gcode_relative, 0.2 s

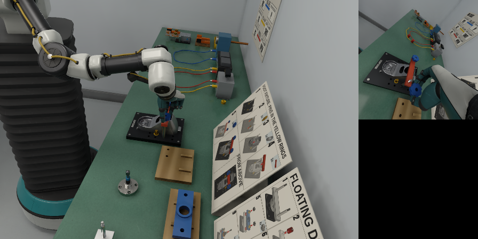R 472 -486 970, 0 -1 -100, 55 83 -1, 30, tips 15 21 124, 24 67 126, 7 66 125, -10 43 56, -22 42 51. Base. Camera 278 -1220 1511, 26 77 -59, 96 -25 10

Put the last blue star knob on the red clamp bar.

G91 G1 X4.1 Y20.7 Z-7.8 A0.0 B-0.1 C9.1 S15.2
